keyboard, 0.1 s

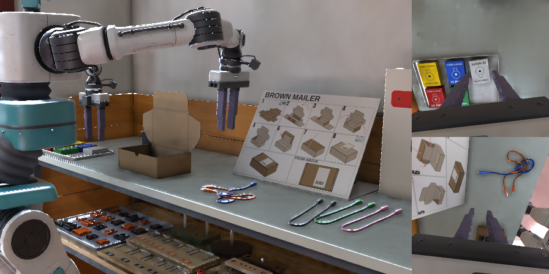R 62 222 1573, -6 100 5, -72 -1 -69, 32. L -424 323 1987, 0 100 -1, 76 -1 -65, 64. Base. Camera 393, 0 16 99, 100 0 0

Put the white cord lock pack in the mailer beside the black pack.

L> f12 w1
